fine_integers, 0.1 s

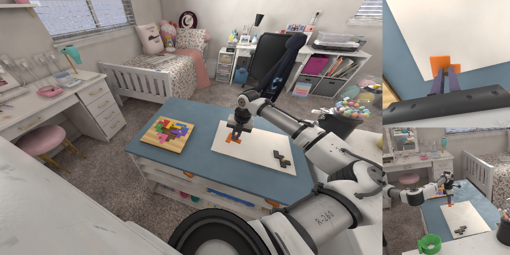R 735 18 97, 1 -1 -100, 5 -100 1, 12. Base. Camera 244 35 598, 64 31 -71, 43 -90 0
73506,1754,9687,31296,750,163,1154,0,0,0

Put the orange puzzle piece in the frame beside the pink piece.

72368,5966,9745,31284,-1848,118,0,-25,-14,-2
